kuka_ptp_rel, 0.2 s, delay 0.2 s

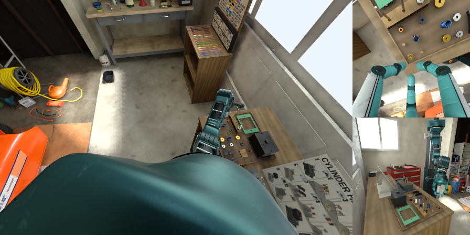R joints -5 33 67 -15 -63 -157, 626 20 989, -1 -1 -100, -96 27 0, 29, tips 0 -22 153, 20 11 153, -20 11 153. Torso joints 837. Base. Head 30 59. Camera 88 35 1716, 44 25 -86, 50 -86 0

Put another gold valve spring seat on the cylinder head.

PTP_REL {A1 0.03, A2 -0.09, A3 0.14, A4 -0.01, A5 -0.04, A6 -0.05}
GRIP(28.6)
SET_base({forward 0.0, left 0.0, turn_left 0.07})
